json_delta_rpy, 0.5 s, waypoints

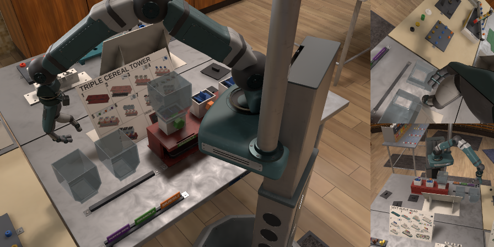R 534 311 1057, -29 -48 -83, 45 70 -56, 28, tips 15 25 124, 21 69 125, 4 68 125. Base. Camera -217 823 1811, 40 -63 -66, -86 -51 -4

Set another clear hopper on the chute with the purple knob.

{"arm": {"position": {"x": 21.2, "y": 86.3, "z": -60.7}, "rotation": {"roll": -1.4, "pitch": 1.8, "yaw": 16.4}, "thumb": {"thumb_x": 0.2, "thumb_y": -0.1, "thumb_z": 0.0}, "index": {"index_x": 0.0, "index_y": -0.5, "index_z": -0.7}, "middle": {"middle_x": 0.0, "middle_y": 0.1, "middle_z": 0.0}}, "base": {"forward": 0.1, "left": 0.0, "turn_left": 0.0}}
